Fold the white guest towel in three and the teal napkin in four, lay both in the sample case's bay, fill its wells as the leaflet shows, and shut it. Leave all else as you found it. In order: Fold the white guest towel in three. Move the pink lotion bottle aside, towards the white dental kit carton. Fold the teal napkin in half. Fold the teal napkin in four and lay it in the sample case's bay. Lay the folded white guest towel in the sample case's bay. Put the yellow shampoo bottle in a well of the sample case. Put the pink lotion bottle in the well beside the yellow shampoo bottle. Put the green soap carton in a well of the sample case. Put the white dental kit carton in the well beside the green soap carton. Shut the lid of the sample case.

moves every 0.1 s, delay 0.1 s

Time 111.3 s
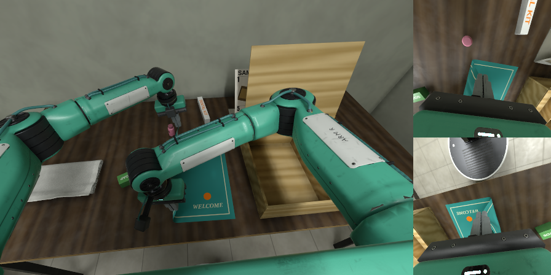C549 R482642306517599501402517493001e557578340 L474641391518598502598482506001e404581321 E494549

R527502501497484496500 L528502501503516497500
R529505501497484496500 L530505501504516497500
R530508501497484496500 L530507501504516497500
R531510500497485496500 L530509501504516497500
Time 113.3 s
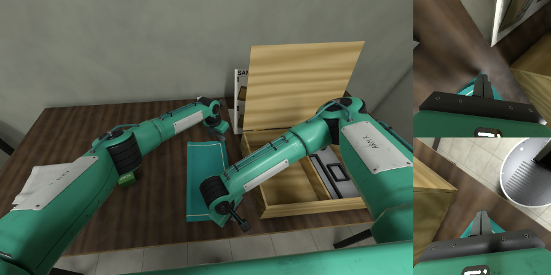C549 R527671308534594502437524426001e588583336 L521670395534594503572476435001e446597322 E494549

hold
R499499499
R498499498 L498499499
hold
L498499498
hold
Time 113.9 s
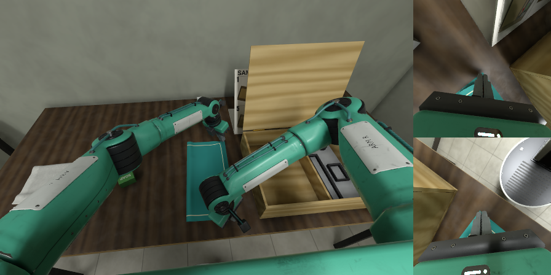C549 R527671307534594502437524426001e588583336 L520670395534594503572476435001e446597322 E494549

hold
hold
R499499499500500500510 L500498499500500500510
R499497499500500500511 L500496499500500500511
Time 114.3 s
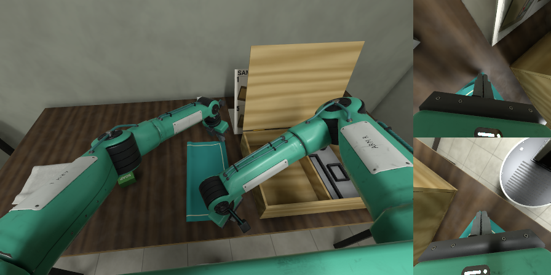C549 R527671307534594502437524426001e587583336 L520670395534594503572476435010e446597322 E494549

R500490499 L499490498
R500483500500501500500 L498483498
R497478500501504500500 L497477497500502500500e493488505
R494477501502508501506 L495476496500503501507
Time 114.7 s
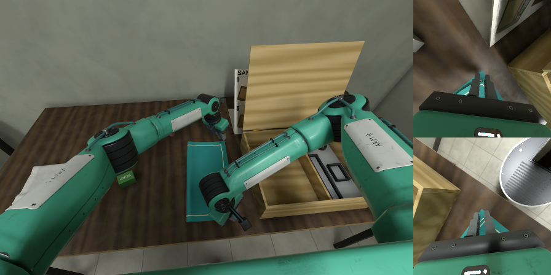C549 R526665308534594501435524428012e588580336 L520664394534594502571476434012e443594323 E494549

R491485503502513501500 L491484494500504502500
R489495503503517501505 L490495493501506502504
R488500503503518501500e496505500 L489500493501507503500
R488500504503518502504e497503500 L488500492501506503505
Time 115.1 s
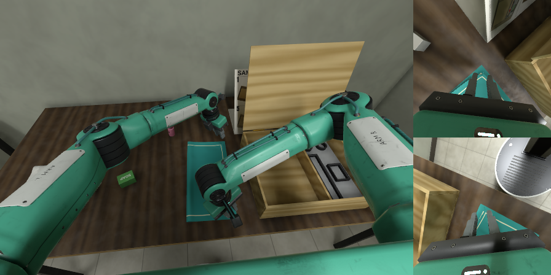C549 R523661309532595498422525443023e588579337 L516661393531595501567479429023e439592324 E494549

R488500504503518502500 L488499492501506503500
R488500504503518501504 L488500493500507503504
R488500504503519501500 L489500493500507502500
R488500504504519502505 L489500493501506502505
